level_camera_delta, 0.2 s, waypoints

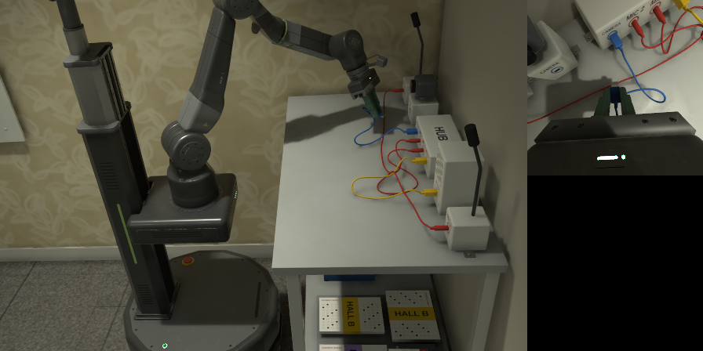R 272 765 1449, 37 90 -23, -52 0 -85, 17. Base. Camera 843, -5 55 83, 100 9 0

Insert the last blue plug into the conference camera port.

R525504542501475500492 B500500500
